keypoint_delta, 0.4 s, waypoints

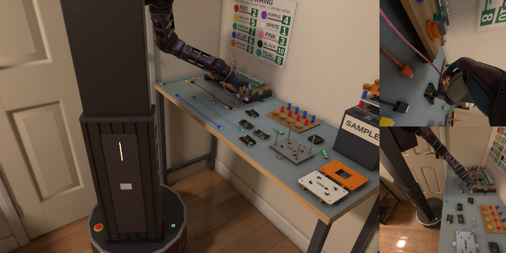R 267 597 1197, 30 79 -53, 93 -10 36, 2, tips 15 28 90, 16 49 91, 6 38 53, -9 34 48, -18 34 43. Base. Camera 1446, 0 53 85, 100 -1 0

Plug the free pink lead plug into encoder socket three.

R498427511554516577543505571t502513493i502487492m500500500r500501499l500500500 B500500500
